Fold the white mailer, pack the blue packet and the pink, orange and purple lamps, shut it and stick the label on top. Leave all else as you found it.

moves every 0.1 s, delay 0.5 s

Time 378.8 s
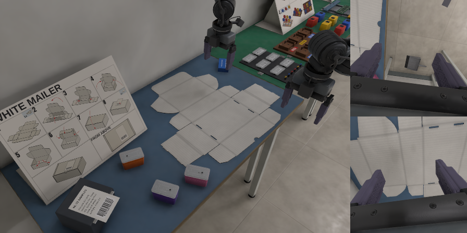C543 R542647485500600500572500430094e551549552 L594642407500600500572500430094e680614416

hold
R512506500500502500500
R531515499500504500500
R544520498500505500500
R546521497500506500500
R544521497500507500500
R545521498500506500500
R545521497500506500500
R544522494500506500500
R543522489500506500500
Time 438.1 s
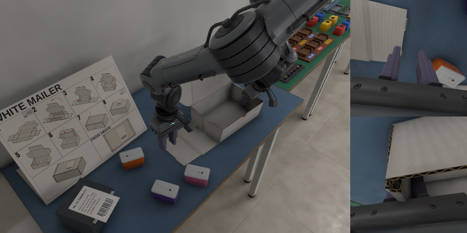C543 R571688472475592530423500436013e587599531 L494675404500600500424500435031e530559358

R498513502
R497514502 L500500498500500500497
hold
R497514502 L500499498500500500497
L499499498
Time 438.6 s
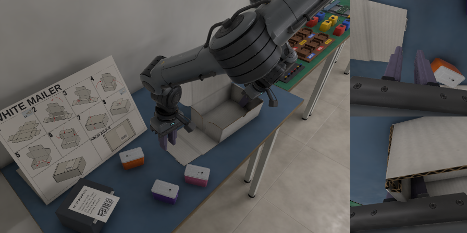C543 R571688472475592530423500436014e587599531 L494675404500600500424500435025e530559357

L499499498499500500497
hold
L500500498500500500497
hold
L500499498500500500497
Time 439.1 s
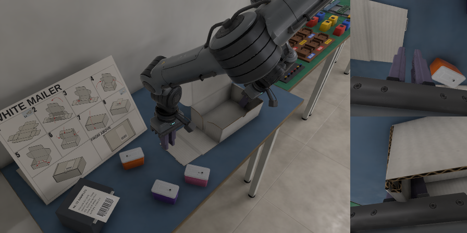C543 R571688472475592529423500436014e588599531 L495675404500600501424500435016e530559357

L499499498
L499500498500500500497
R496511503504499504500 L499511498
R495508504 L500528497500499500500e500512516
R495507505504499503500 L501533497
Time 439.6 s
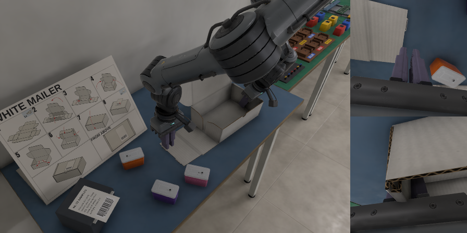C543 R571688472475593529423500436014e588599531 L495675404500600500424500435010e530559358

L499525500
L499517500
R496507505 L500512501
L502507502
L503503504
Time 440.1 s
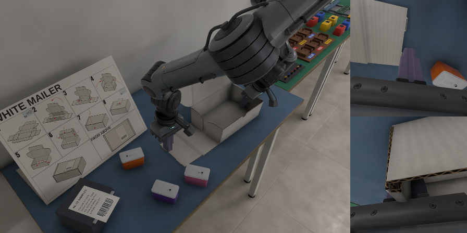C543 R571688472475592529424500435014e588599532 L495681404501600500424500435000e530562361

L504501505
R496507505 L505501505
L504498505
L504494505
L505489505
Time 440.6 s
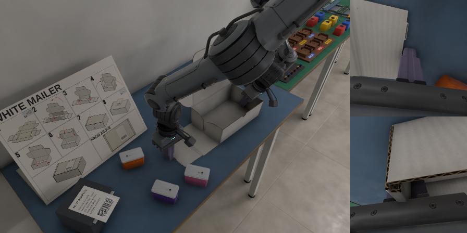C543 R570688472475592529424500435014e588598531 L495690404500600500424500435000e531567367

L507485506
L509483508
L511482510
L514483513
L517484515
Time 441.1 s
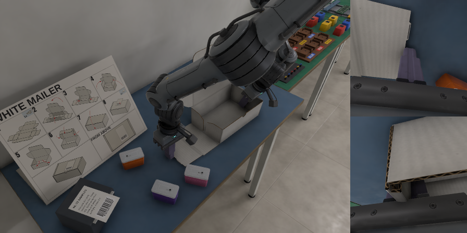C543 R570688472475592529424500435014e587598531 L496689404499600499424499434000e531567366

L509491509
L495502496e497497500
L486512488
L484518487
L489524492
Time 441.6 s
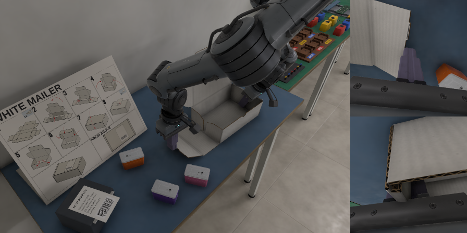C543 R570688472475592529424500435014e587598531 L498679407499600499425498434000e531562360

L495527497
L500520500
L499508500
hold
hold
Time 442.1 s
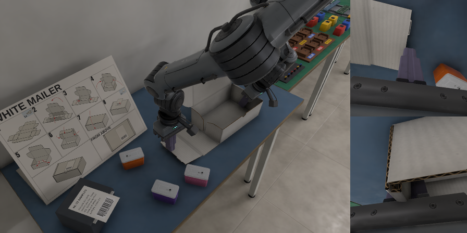C543 R570688472475592529424500435014e587599531 L496681404500600500424500435000e530562361

hold
hold
hold
L499499501
hold
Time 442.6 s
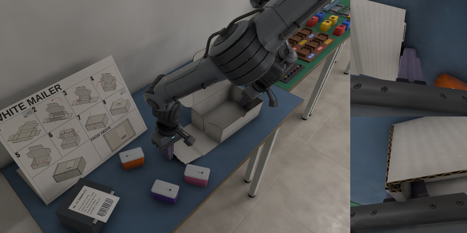C543 R570688472474592529424500435014e587599531 L495689404500600500424500435000e531567366

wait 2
L501501502502500497500
L504502504505500494500
L506500506507500492500
L507496507509500490500
L509489508510500488500
L510481510511501487500
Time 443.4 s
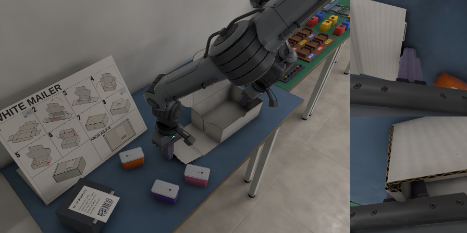C543 R570688472474592529424500435014e587599531 L495689404501600501424501435000e531567366

L513475511512501486500
L514472513512500486518
L516470514509500490500
L518470515505500494538e501488479
L519474515
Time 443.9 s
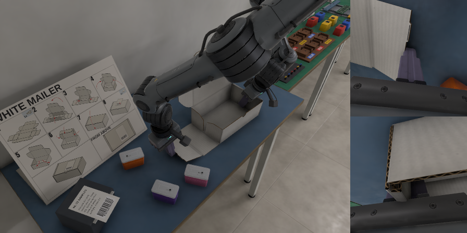C543 R570688472474592529424500435014e587599531 L497686406519597516427524436000e530567368

L517479515501501499540
L517486515501501499536
L518492515500500499526
L518497515
L517500514
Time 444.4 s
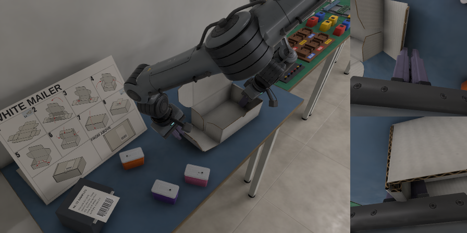C543 R570688472474592529424500435014e587599531 L506670413535589530433546442015e529561363

L519503515
L520506517
L521510518
L521513518500500501494
L520515517
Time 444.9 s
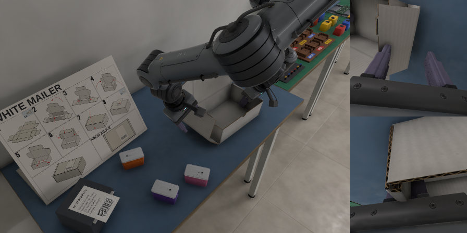C543 R570688472474592529424500435014e587599531 L515664422536588531433547442062e531560357

L518515515
L513509512499501501500
L508502508497501503500
L504504504494500507500
L502508502491500511500
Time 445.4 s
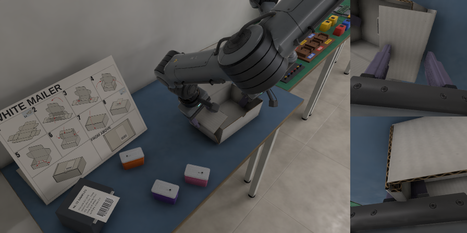C543 R570688472474592529424500435014e587599531 L527669431535588531433547442062e534565358

L501510501490500512500e498502508
L500510501490500512500
L500512501490500512500
L500513500490500512500
L499512500491500511500
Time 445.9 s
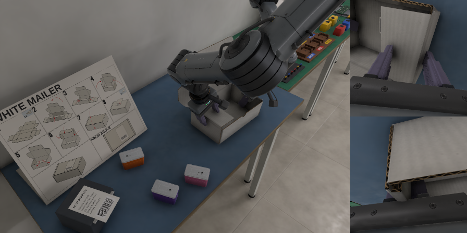C543 R570688472474592529424500434014e587599531 L532673436528593524430537439056e536569361

L499512500493500510484
L496509499502500510500
L494506499510500511476
L492505499514500512500
L491505501515500512474e510494473
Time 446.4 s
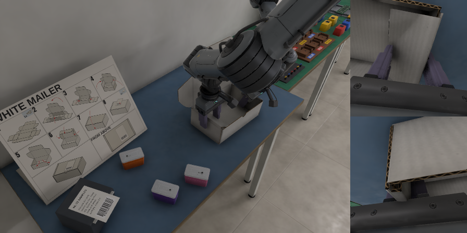C543 R570688472474592529424500434014e587598531 L533679436507600506424509435056e536572367

L491506502515500512500e509496480
L494506505514501512490
L495505502509501508485
L497503502504501503490
L499501502501500501490
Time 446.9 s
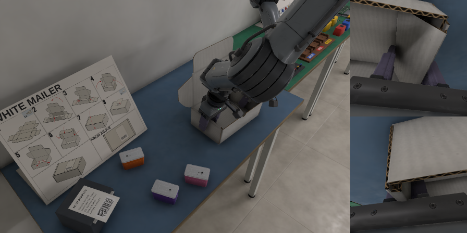C543 R570688472474592529424500434014e587598531 L530684436485598517425500434039e540573361

L498500501500500500491
L499500502500501500492
L499500502500501501493
L499500502500501500493
L500500502500501500500
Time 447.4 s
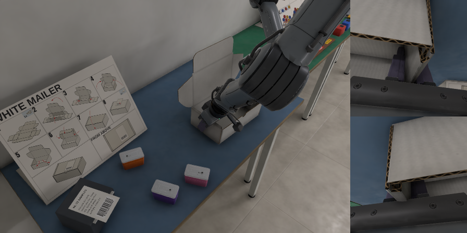C543 R570688472474592529424500434014e587599531 L526685436473591532424500435016e544572354

hold
hold
hold
hold
hold
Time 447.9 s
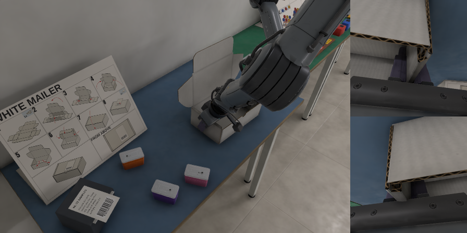C543 R570688472474592529424500435014e587599531 L526685435472591532425500434013e544572354

hold
hold
L500503504501502500507
L500505505
L501508505501502499500
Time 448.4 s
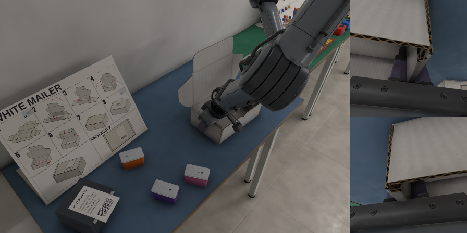C543 R570688472474592529424500435014e587599531 L526685435472591531425500434013e544572354

L501511505
L501512504500502499507
L501512504
L501513504501502500500
L501514504
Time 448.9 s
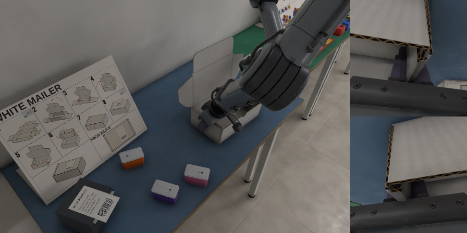C543 R570688472474592529424500435014e587598531 L526685435472591532425500434014e544572354

hold
hold
hold
hold
hold
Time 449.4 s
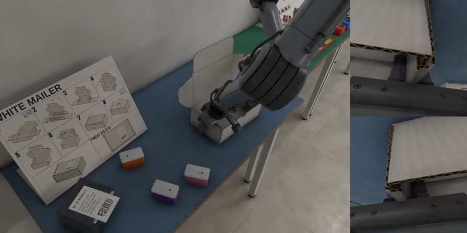C543 R570688472474592529424500435014e587598531 L526687436472591531425499434014e544573355

hold
R497507505503500503516 L501511504502501501516
hold
hold
hold
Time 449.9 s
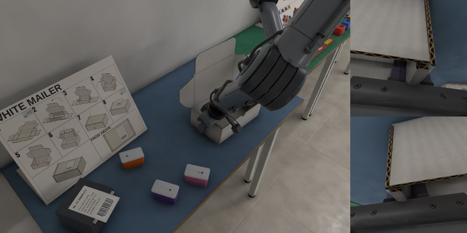C543 R570688472474592529424500434014e587599531 L526688436473591530424499434014e544573356

L501510504503501501500
R497508505 L500510504
hold
hold
R501487501500500498500 L504491499e501495491
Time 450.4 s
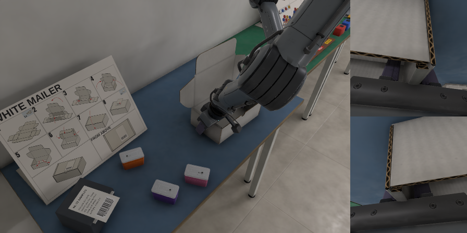C543 R570688472474592529425499434028e587599531 L526688436474592530424500435030e544573356

R505466497496499496500 L508471494502499503500e502485478
R509457491492498497500 L508458490502498502500e504478471
R511460490490499499540 L507456487502499501500e505475470
R514468495488499502540 L503456487503500502500e507474470
R518477503487499502540 L497457486504500504500e509473471
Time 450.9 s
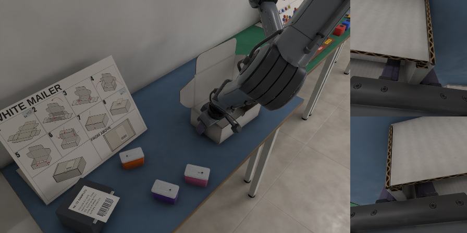C543 R570687472473592528425499434030e586598532 L526687436475592530424501435030e544573356

R526490517492500497538 L488460486506500506500
R534501529497501492500 L480463487508501508500
R537506535499501491500 L477463488509501509500
R534507536499501491500 L479465489508501509500
R524507534499501491500e568478546 L486478494505500506500
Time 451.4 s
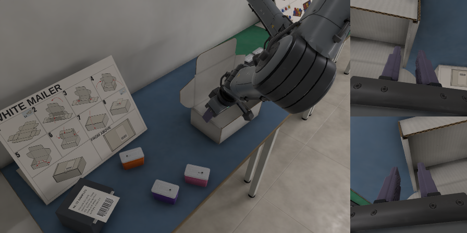C543 R576667470475596510427487433041e573593541 L530664429471590533425500434030e546561341

R516507534499502492500e563472539 L495493499502500502500
R507506534499504494500
R498506534499510497500
R489507535498516499500
R480507535498517500500e535479507
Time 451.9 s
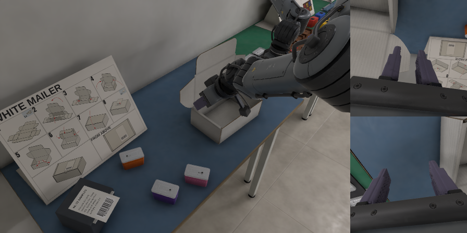C543 R593668486490599505424495435072e592588562 L520644422459579545425498434030e554548327

R475506535499517500500e524487501
R470506536499518500500 L499500499
R469506537499518500500
R469507538499518500500
R468506537499518500500e510511482
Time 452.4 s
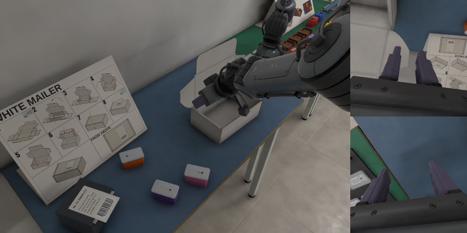C543 R593671506498600503413500451072e623573576 L520644422459579546424498435030e555547326

R469506537499518500500e513518470
R469507537499518500500e512526458
R470507537499518499500e503531452
R471505534500517499500e492530455
R483503520500510500500e492517474
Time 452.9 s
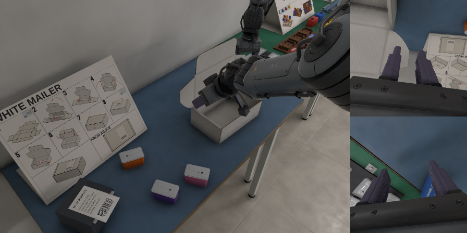C543 R577675526499600502401499483072e634571573 L520644422459579546424498435030e555547326

R495501507e497505492
R500500502501500500500
R499500500
hold
hold
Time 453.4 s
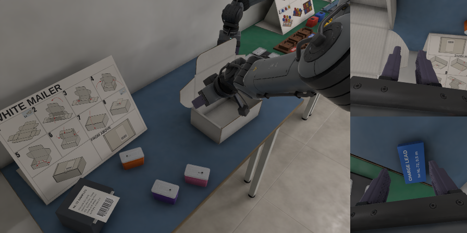C543 R561678545500600499401500517072e637584551 L519644422459579546424498435030e555547326

R499500500 L501501500
hold
hold
hold
R499515499
R498528500
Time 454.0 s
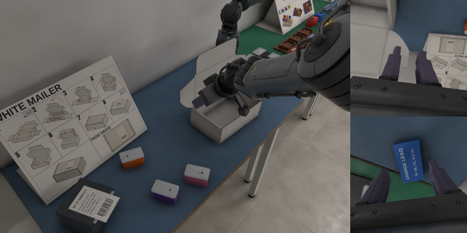C543 R560678546500600500401500517072e636586549 L520644422459579546424498435030e555547326

R498526500
R498517500
R499509500
hold
hold
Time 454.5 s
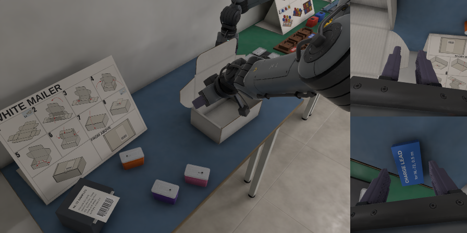C543 R560683545500600500401500517072e635586549 L520644422459579546424498435030e555547326

R500499500500500500496
hold
hold
hold
hold
R500500500500500500496
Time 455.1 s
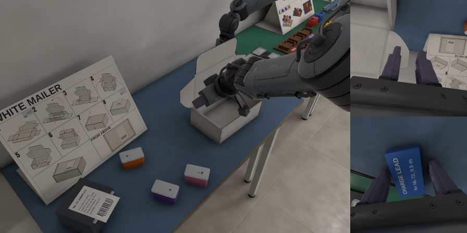C543 R559689546500600500401500517072e632587550 L520644422459579546424498435030e555547326

hold
R500500500500500500496
hold
R500500500500500500496
hold
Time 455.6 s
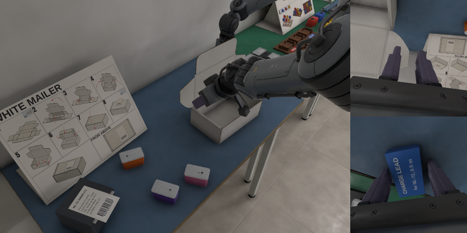C543 R559689546500600500401500517068e632587550 L520644422459579546424498435030e555547326

R500500500500500500496
hold
R500501500500500500496
hold
R500500500500500500496
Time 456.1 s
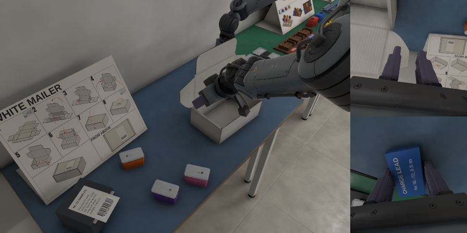C543 R559689546500600500401500517056e632587550 L520644422459579546424498435030e555547326

hold
hold
R500498500
R500483499e506497501
R500466499e510498494
R500459500e510504476
